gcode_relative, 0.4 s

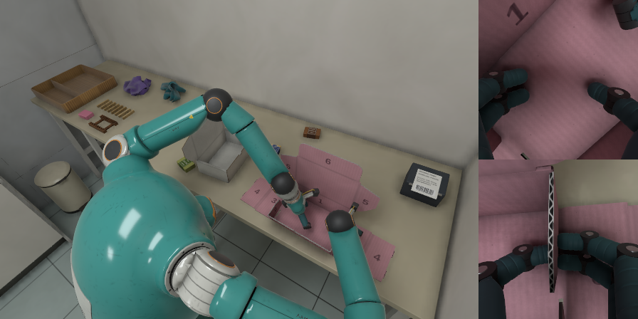R 525 -280 11, 49 12 -86, 22 -98 -1, 0, tips 0 -10 128, 12 6 130, -12 5 129. L 467 -158 15, 35 -17 -92, -55 -84 -5, 60, tips 0 39 137, 12 -38 139, -12 -38 138. Base. Camera 19 -471 855, 38 59 -71, 78 -61 -10

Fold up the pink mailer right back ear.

T2 G91 G1 X-3.1 Y-0.7 Z41.4 A0.0 B0.0 C0.0 S64.1
